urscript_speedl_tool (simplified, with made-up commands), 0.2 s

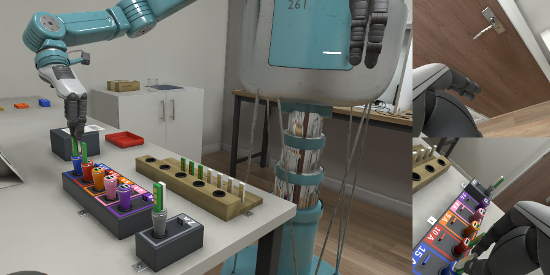R -263 180 622, 1 100 -1, 64 -2 -77, 1, tips 16 35 125, 17 58 126, 7 45 63. L 207 3 437, 0 100 0, 39 0 92, 96, tips 15 12 123, 21 -106 124, 4 -106 125. Base. Camera 313, 1 28 96, 100 -4 0

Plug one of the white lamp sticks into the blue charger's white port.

right: speedl(in_tool([0.001, 0.001, 0.016, 0.00, 0.00, 0.00]), a=5)
right: rq_move(255)
right: set_thumb([0.000, 0.000, 0.000])
right: set_index([0.000, 0.000, 0.000])
right: set_middle([0.000, 0.000, 0.000])
left: speedl(in_tool([0.000, 0.000, 0.000, 0.00, 0.00, 0.00]), a=5)
left: rq_move(0)
left: set_thumb([0.000, 0.000, 0.000])
left: set_index([0.000, 0.000, 0.000])
left: set_middle([0.000, 0.000, 0.000])
set_base([0.000, 0.000, 0.00])
